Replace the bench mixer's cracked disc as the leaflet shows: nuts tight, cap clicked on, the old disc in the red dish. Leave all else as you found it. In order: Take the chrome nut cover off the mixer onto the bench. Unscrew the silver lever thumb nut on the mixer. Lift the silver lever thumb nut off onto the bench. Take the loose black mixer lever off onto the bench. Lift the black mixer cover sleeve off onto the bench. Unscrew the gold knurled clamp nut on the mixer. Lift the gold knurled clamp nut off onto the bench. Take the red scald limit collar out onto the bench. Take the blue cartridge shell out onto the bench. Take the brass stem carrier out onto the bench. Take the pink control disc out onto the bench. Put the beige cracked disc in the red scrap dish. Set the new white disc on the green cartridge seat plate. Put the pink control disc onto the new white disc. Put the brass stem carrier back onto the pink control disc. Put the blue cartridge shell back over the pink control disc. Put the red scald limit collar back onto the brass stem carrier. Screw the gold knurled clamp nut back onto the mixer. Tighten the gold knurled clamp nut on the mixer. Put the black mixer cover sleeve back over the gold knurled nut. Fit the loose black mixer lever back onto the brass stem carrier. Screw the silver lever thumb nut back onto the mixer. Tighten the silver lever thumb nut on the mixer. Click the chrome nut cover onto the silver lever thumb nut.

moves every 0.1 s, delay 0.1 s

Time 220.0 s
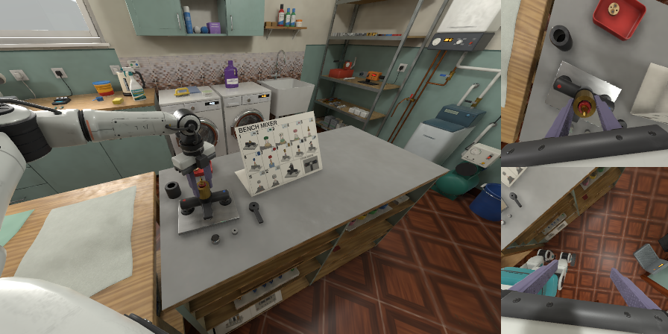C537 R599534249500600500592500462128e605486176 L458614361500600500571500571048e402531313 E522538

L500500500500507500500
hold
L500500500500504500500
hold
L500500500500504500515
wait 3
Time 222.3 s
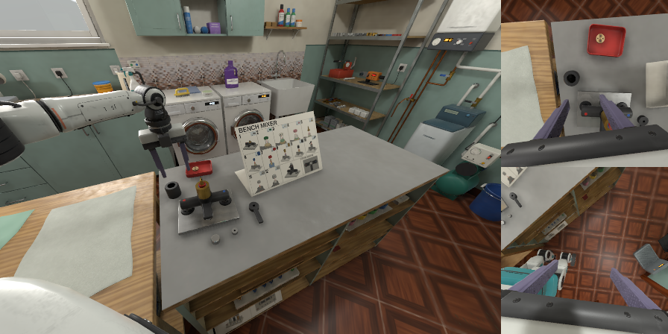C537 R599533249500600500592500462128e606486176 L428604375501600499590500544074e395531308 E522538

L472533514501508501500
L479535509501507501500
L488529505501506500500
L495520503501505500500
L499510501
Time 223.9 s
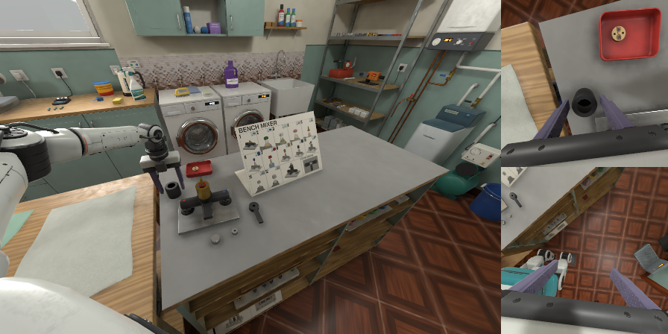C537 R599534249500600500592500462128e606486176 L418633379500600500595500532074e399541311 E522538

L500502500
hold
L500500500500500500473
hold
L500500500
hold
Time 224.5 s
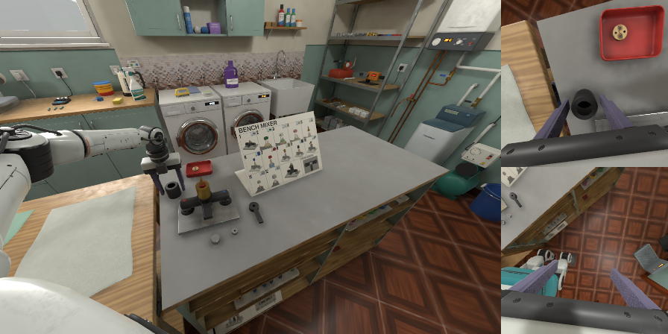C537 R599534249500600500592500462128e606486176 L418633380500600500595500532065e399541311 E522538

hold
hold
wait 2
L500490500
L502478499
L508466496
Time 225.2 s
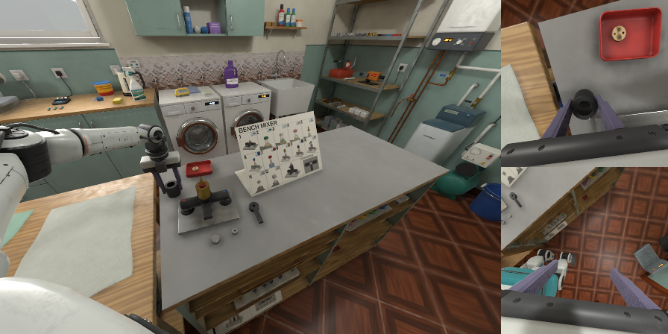C537 R599534248500600500592500462128e606486176 L418629379500600500595500532055e398540310 E522538

L515458493
L522455490e496481496
L526456488
L529458486
L532460485
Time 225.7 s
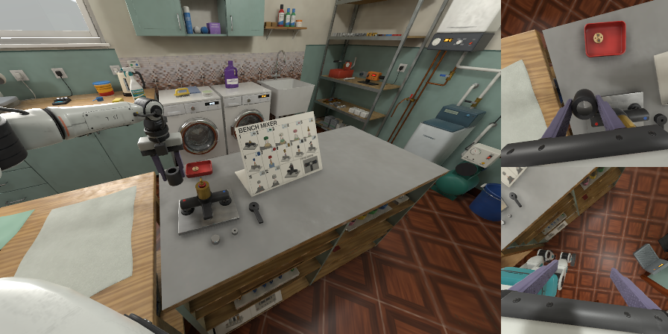C537 R599534249500600500592500462128e606486176 L430605374500600501595500532055e395531307 E522538

L535462485
L537465483
L538469482
L539476482
L534490484e513490507
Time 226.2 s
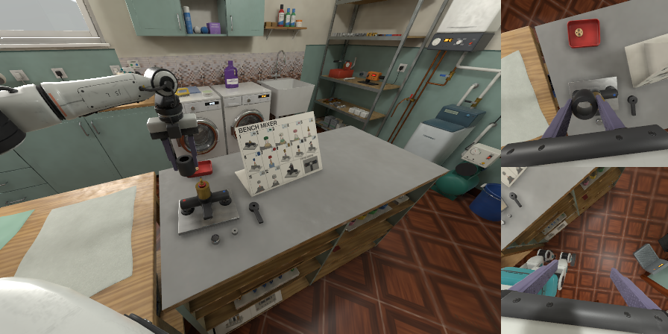C537 R599534249500600500592500462128e606486176 L451587364500600501595500532055e399524310 E522538

L527504488
L516518493
L506528497
L501527500
L500520500
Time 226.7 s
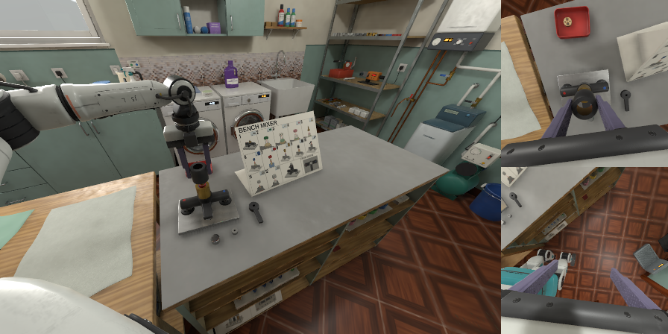C537 R599533248500600500592500462128e606486176 L458596361500600500595500532055e402526311 E522538

L500511500
hold
L500500500
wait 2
L500501500
L499503500
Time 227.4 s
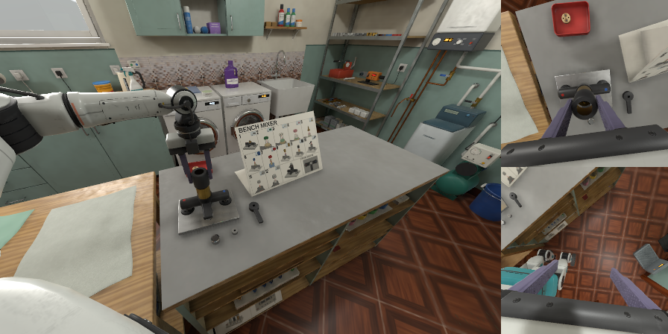C537 R599533249500600500592500462128e605486176 L459599361500600500595500532055e402527312 E522538

L499504500
L500505500
L500506500
L500506500
L500505500
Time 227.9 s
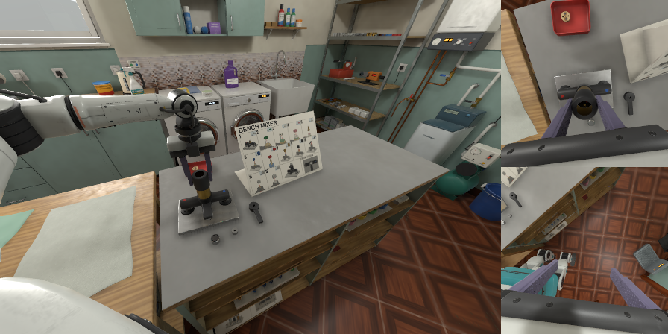C537 R599533249500600500592500462128e605486176 L458602361500600500595500532055e401528312 E522538

L500505500
L500505500
L500506500
L500506500
L500505500
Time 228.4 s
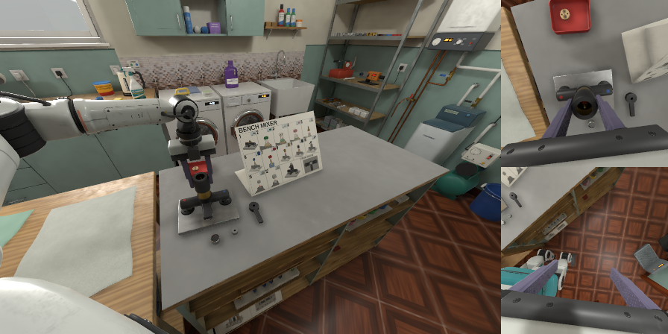C537 R599533249500600500592500462128e605486176 L458605361500600500595500532055e402529312 E522538

L500505500
L500505500
L500506500
L500506500
L500506500
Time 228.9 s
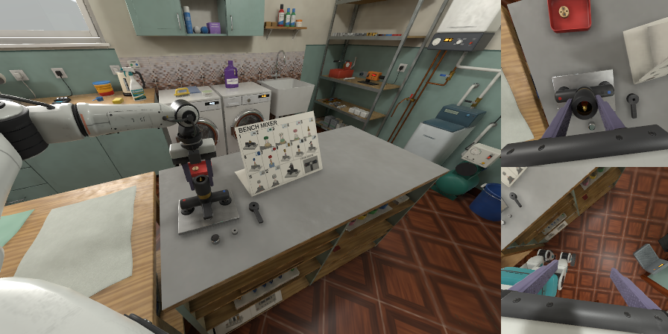C537 R599533249500600500592500462128e605486176 L458608361500600500595500532055e402530312 E522538

L500505500
L500505500
L500505500
L500506500
L500506500
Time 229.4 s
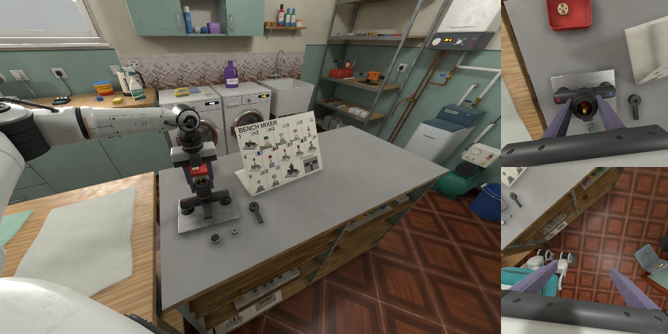C537 R599533249500600500592500462128e605486176 L458611361500600500595500532055e402531313 E522538

L500505500
L500505500
L500504500
hold
hold
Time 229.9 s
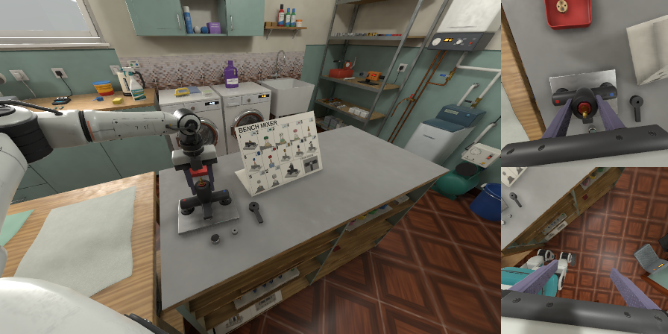C537 R599533249500600500592500462128e605486176 L458614361500600500595500532055e402532313 E522538

L500501500500500500518
hold
hold
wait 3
L500497500e501494500
L500488500e500492499
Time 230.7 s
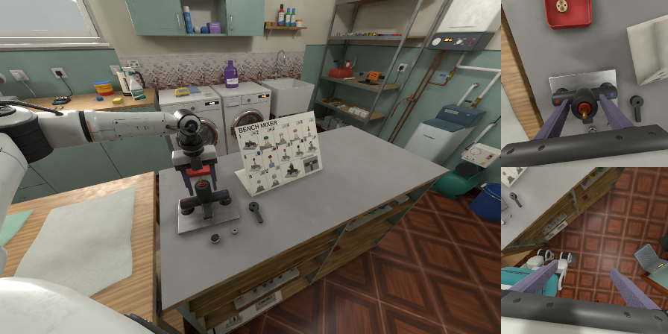C537 R599533249500600500592500462128e605486176 L458614361500600500595500532073e402531313 E522538

L501477500500500500483
L501465500
L505458500
L516460500
L528469500
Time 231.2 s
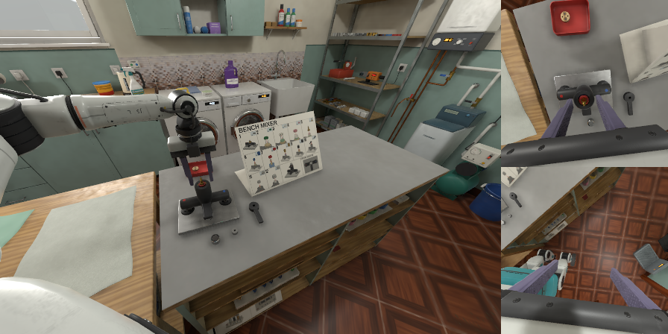C537 R599533249500600500592500462128e606486176 L460597361500600500595500532056e404525313 E522538

L540486500
L548502500e536493516
L550516499
L547525499
L543532500
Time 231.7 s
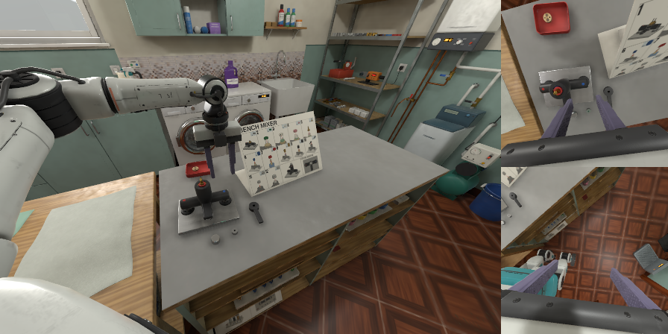C537 R599534249500600500592500462128e605486176 L484596360499600499595501532056e423524321 E522538

L539537500
L534542499
L529544500
L522545501501499499500
L515543500e517518502
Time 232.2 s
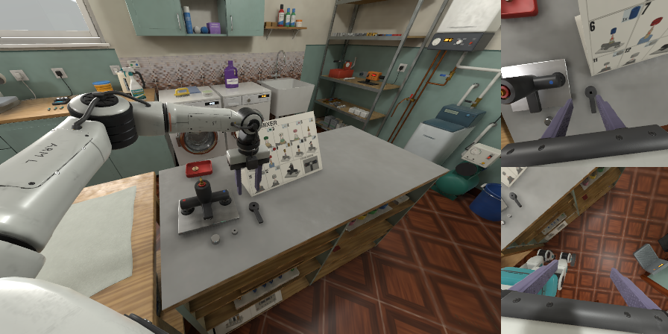C537 R599534249500600500592500462128e605486176 L503618360500600499595501532056e440535325 E522538

L507534500
L503522500
L500510500
hold
L500500501
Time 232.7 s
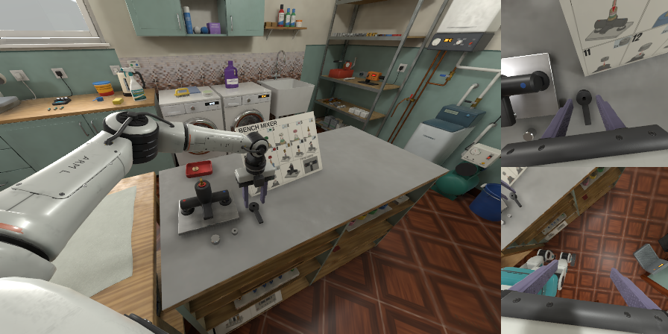C537 R599534248500600500592500462128e606486176 L506631360500600500594500533056e443540325 E522538

hold
L500500500
L499501500
L499507501
L499514500500499500500
L499515500
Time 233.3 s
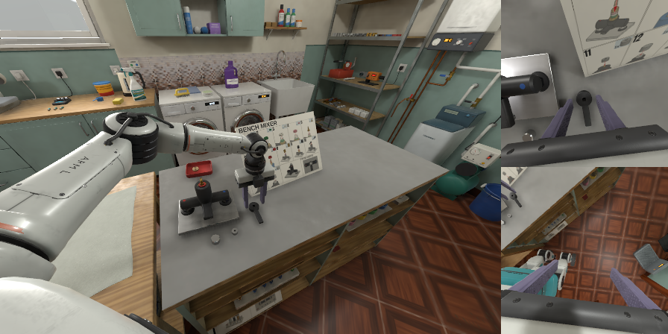C537 R599534249500600500592500462128e606486176 L506633360500600500594500533056e444541326 E522538

L500512501500499500500
L500506500
L500502499
hold
L500500500500500500475
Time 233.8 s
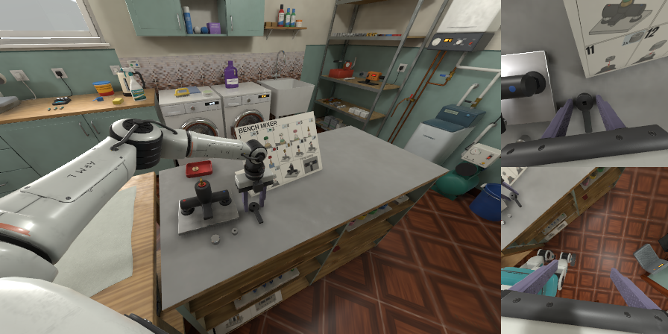C537 R599534249500600500592500462128e606486176 L506637360500600500594500534056e444543325 E522538

hold
hold
hold
hold
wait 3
L500490500
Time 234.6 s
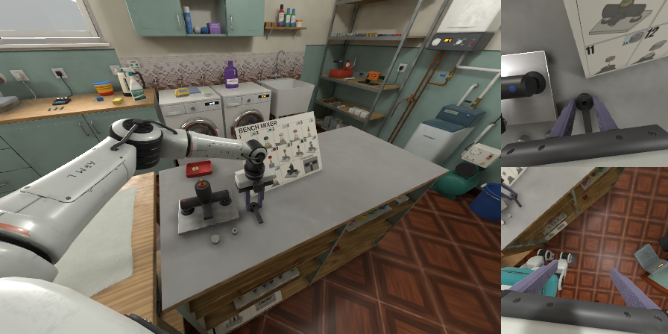C537 R599534249500600500592500462128e606486176 L506637360500600500594500534040e444543325 E522538

L498478500
L491465500
L482458500
L476455501
L471456500
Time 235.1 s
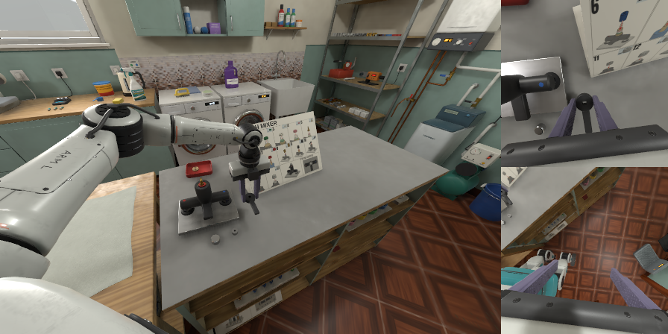C537 R599534248500600500592500462128e606486176 L499619360501600501594499534040e434533325 E522538

L467459500
L464461500
L461463500499501501500e469483488
L459465500e469485486
L457469500e469490485
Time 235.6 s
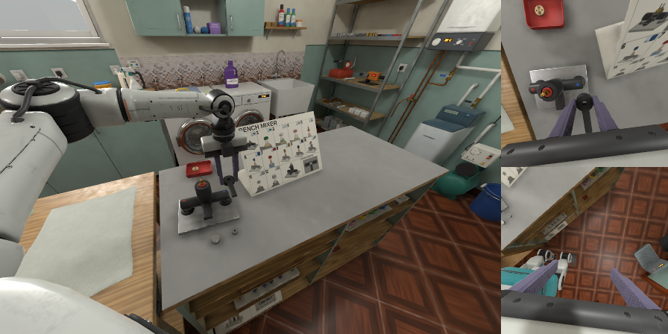C537 R599534249500600500592500462128e606486176 L478597360500600500594500534040e416524319 E522538

L456475500e469494484
L459487500
L466499500
L479509500
L491514501500501500500
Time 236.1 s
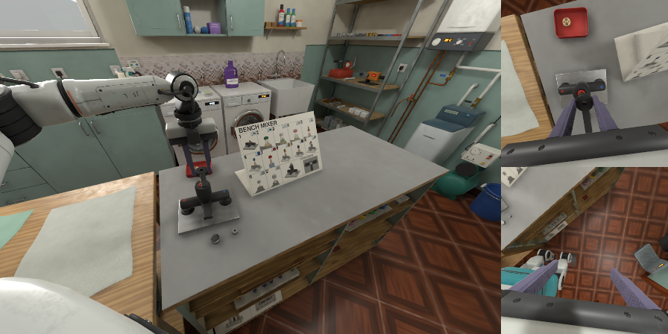C537 R599533249500600500592500462128e606486176 L459592361500600500594500534040e402524311 E522538

L497510501
L499503500
hold
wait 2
L501501500
L501503500
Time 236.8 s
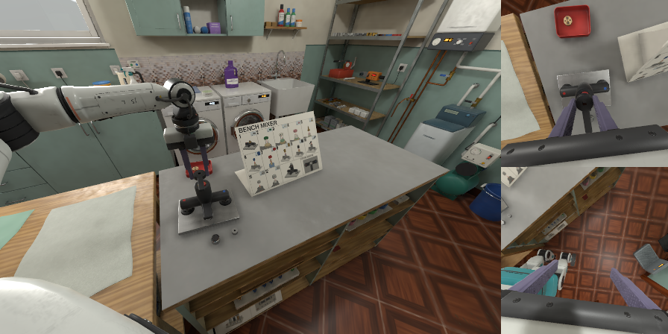C537 R599533249500600500592500462128e605486176 L458595361500600500595500533040e402525311 E522538

L500505500
L500505500
L500505500
L500505500
L500506500
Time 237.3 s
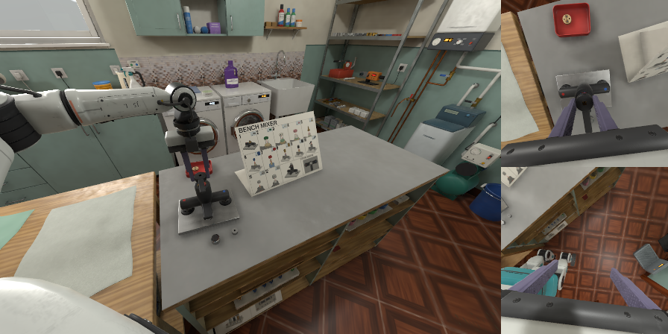C537 R599533249500600500592500462128e605486176 L458598361500600500595500533040e402526312 E522538

L500506500
L500505500
L500505500
L500505500
L500505500
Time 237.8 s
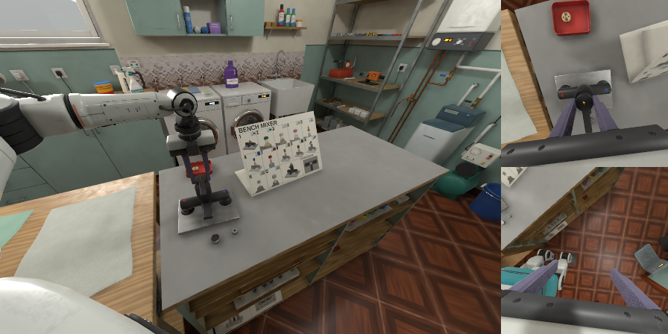C537 R599533249500600500592500462128e605486176 L458601361500600500595500533040e402527312 E522538

L500505500
L500503500
hold
hold
L500501500500500500516
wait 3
